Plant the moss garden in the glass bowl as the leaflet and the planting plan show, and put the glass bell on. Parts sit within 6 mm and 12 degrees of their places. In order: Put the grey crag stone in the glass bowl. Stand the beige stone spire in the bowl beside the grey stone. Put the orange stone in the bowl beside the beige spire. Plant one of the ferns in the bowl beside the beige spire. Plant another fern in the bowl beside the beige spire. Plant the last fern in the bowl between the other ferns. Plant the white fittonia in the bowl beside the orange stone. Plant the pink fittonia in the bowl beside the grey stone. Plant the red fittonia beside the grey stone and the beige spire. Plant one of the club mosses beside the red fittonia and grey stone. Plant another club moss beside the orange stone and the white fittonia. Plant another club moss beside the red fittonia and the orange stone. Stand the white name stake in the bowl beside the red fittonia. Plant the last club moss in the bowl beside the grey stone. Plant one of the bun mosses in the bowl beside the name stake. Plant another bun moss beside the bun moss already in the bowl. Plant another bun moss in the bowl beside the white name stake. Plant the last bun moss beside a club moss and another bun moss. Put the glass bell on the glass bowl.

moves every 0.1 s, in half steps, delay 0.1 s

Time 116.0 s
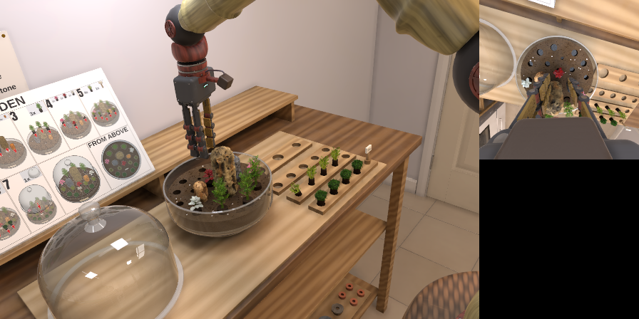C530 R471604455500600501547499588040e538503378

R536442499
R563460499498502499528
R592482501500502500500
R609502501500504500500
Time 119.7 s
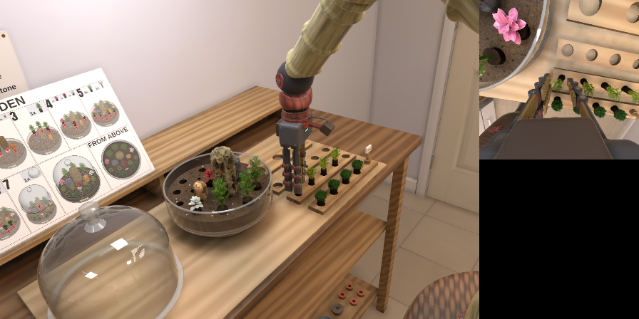C530 R526644459500600500552500585036e558505386

R505496504
R505496504
R503496502
hold
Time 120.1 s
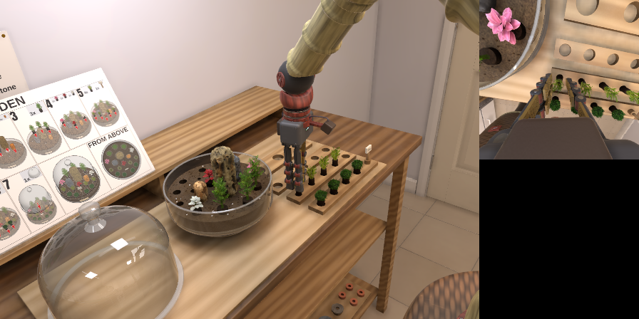C530 R526644461500600500552500585031e558506387

hold
hold
hold
hold
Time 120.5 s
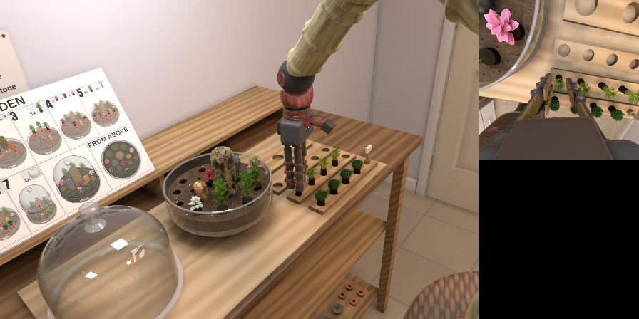C530 R526644461500600500552500585031e558506387

hold
hold
R501496498500494500505
R501496498500484500500
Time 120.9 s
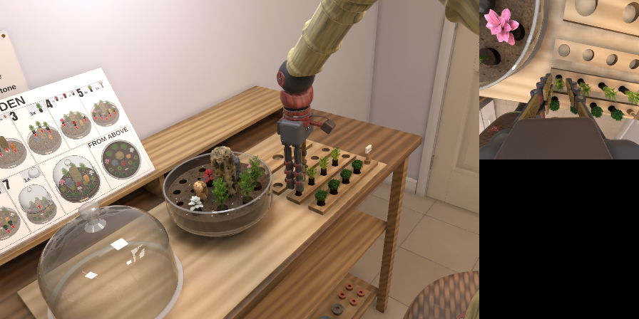C530 R526644461500600500552500586031e558506387

R501496498502468501500
R501496496502450501500
R501496496500436500500
R501496496500430500500
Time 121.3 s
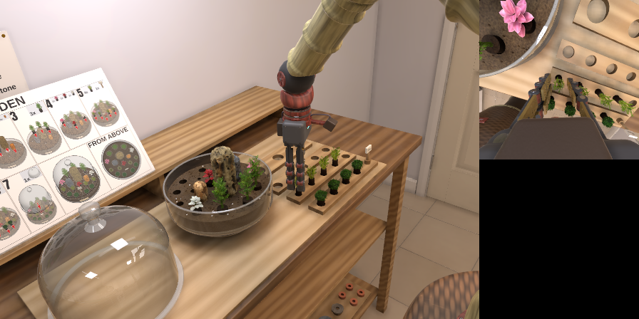C530 R526644461500600500532500595036e558506387

R501496498500440500500
R501496498500458500483
R501496498500478500500
hold
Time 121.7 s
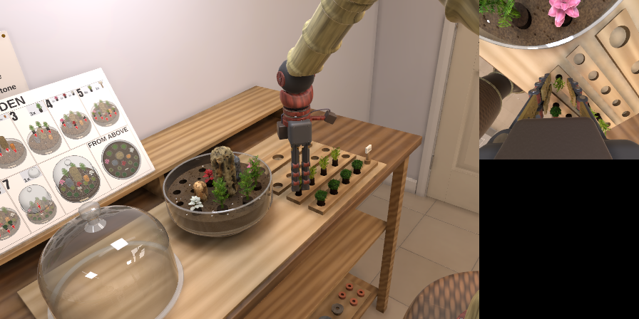C530 R526644461500600500488500599036e558506387

hold
hold
hold
hold
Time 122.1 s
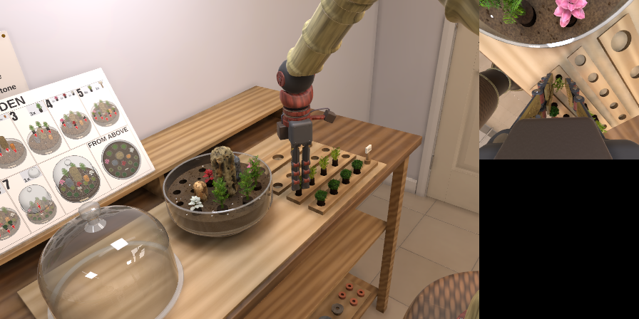C530 R526644461500600500486500599026e558506387

hold
R502494497502500501504
R502480497
R500462497500502500500
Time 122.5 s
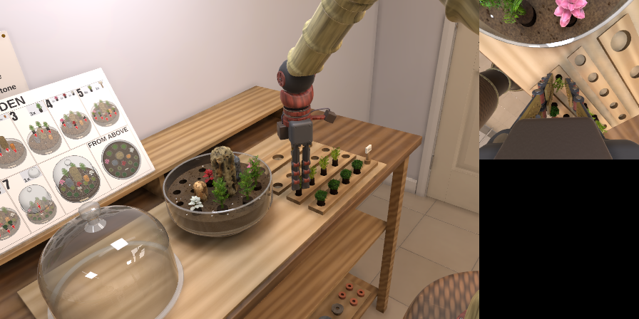C530 R527643461500600500487500599025e559505387

R494436498500518500500
R486418499500538500500
R470408500500562500500
R457412501498580499500
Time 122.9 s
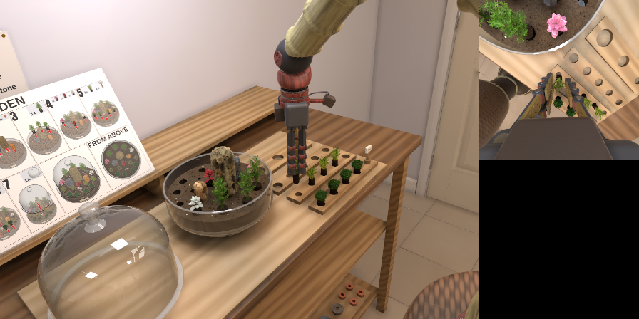C530 R523627461499600501513499599025e560499381

R448420504498590499500
R443430503498594499500
R440438503499598502500
R439444502499598502500
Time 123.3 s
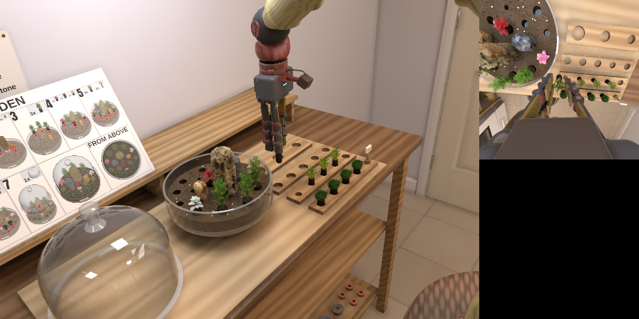C530 R511612463500600500573500569025e556497379

R437450501500598500500
R436458502500600500500
R436466502500600500500
R438472504502600501500
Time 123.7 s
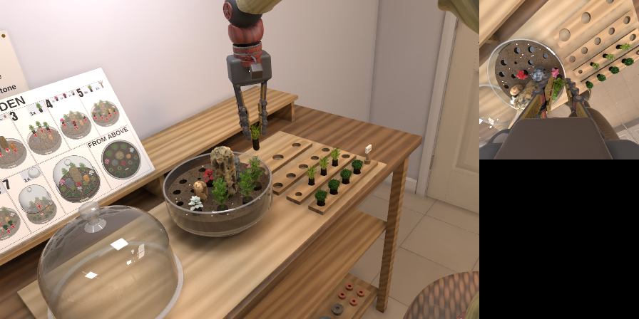C530 R497604464501600500600499503025e550499380

R436480502502602501500
R436488502502602501500
R439504502500602500500
R443518503499600502500
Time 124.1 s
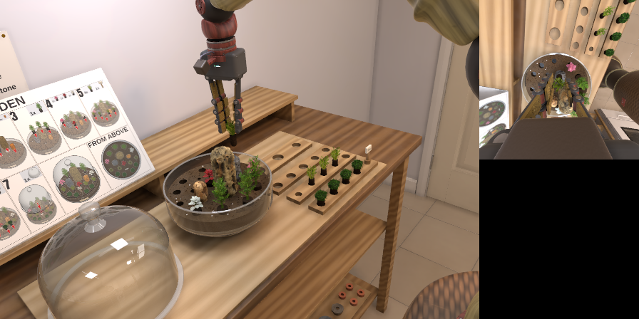C530 R484602465501600500575499434025e543503383

R452540502500590503500
R462552501502574501500
R480554497502552501500
R491544496502530501500
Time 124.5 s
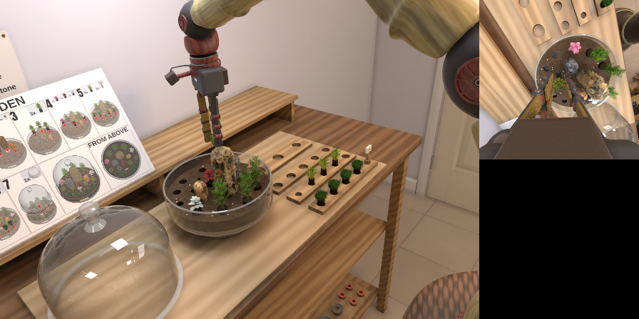C530 R475611466500600499534499406025e538509386

R500532497502514501500
R501520498502506501500
R502510497
hold
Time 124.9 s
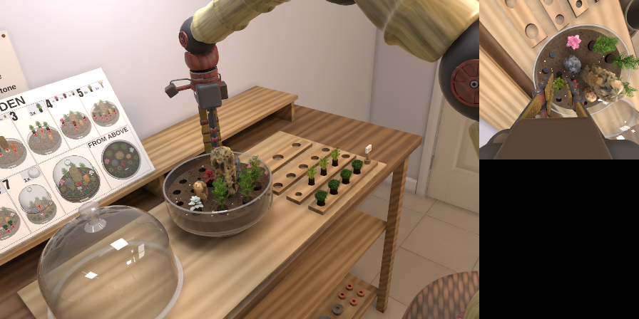C530 R475618466500600500524500403025e536511388

hold
hold
R501508498
R501522498
R501530498
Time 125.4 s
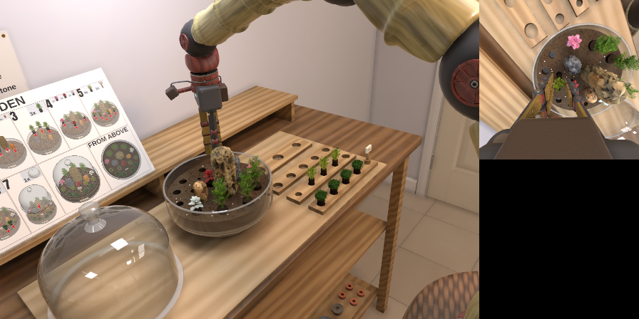C530 R475621466500600500524500403025e536513388

R501526498
R502520497
R502514497
R501510496
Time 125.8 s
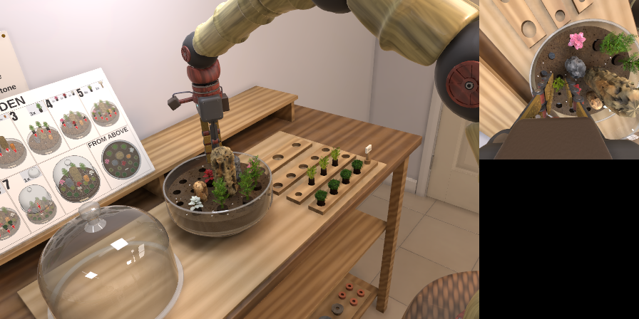C530 R475626466500600500524500403025e535514389

R501508496500500500510
R501504498500500500506
R501500498
hold
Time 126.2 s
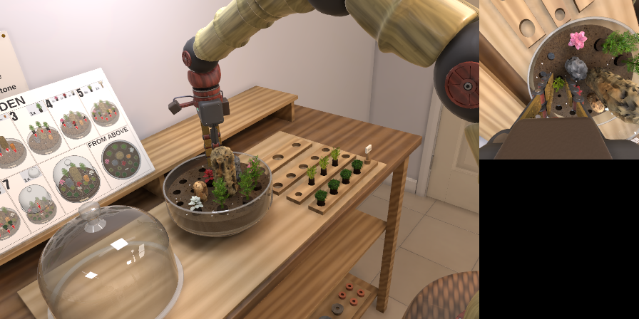C530 R475628466500600500524500403026e534515390

hold
hold
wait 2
R501480498
R502462497
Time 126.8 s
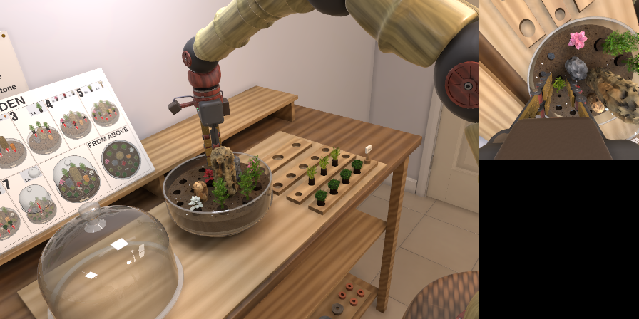C530 R475628466500600500524500403031e535515390

R502432497
R504416495
R507416498500496500500
R520434500500492500507
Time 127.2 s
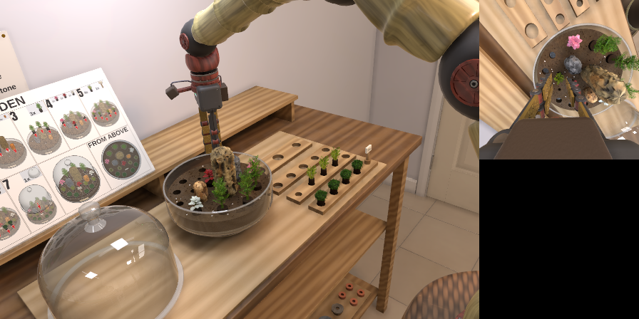C530 R475614466499600500524500403031e537509386

R548458503500486500500
R578482505498480499500
R602506506498474499500
R616522508500472500500
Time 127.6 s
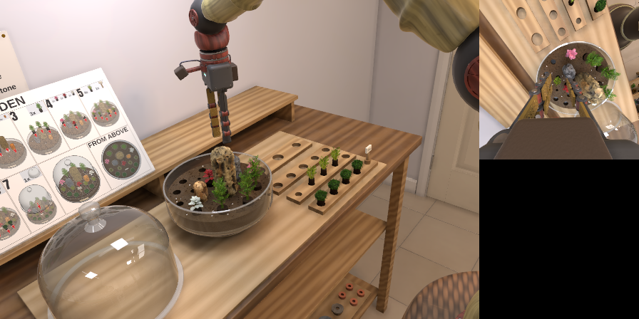C530 R487608467500600500536500407038e546504384

R618536508501472498500
R616542508501474498500
R611548508501474498500
R608552508500474500500
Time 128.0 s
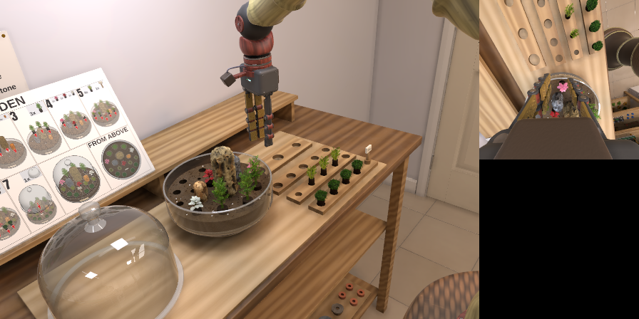C530 R512616469499600500554500416038e556501384

R600552507500476500500
R588550505501478498500
R566542504501482498500
R546532502501488498500
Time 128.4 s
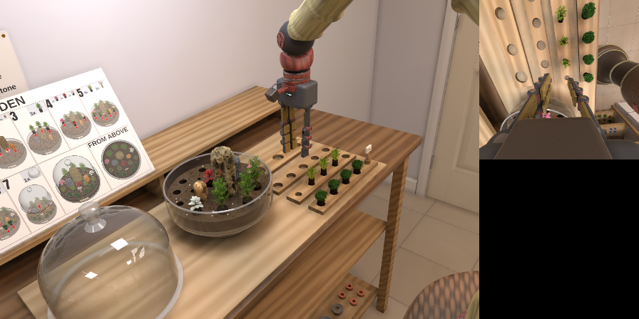C530 R532628471499600500568500426038e563503388

R527522500501492498500
R514514498501494498500
R507506498
hold
